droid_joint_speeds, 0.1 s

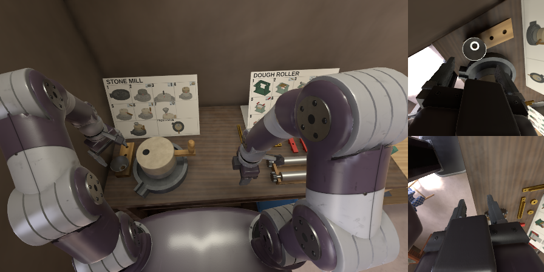R joints -9 -6 33 132 1 20 -82, 272 -156 176, 0 0 -100, 100 0 0, 50. L joints 23 18 28 100 1 34 32, 399 328 162, 0 -1 -100, 82 -57 0, 94. Torso joints 734. Base. Camera 14 -3 799, 57 -4 -82, -6 -100 0

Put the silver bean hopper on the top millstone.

[-0.01, 0.00, 0.00, 0.00, 0.00, 0.00, 0.01, 0.47, 0.12, 0.08, 0.06, -0.03, 0.12, -0.16, -0.02, 0.00, 0.000, 0.000, 0.000, 0.00]
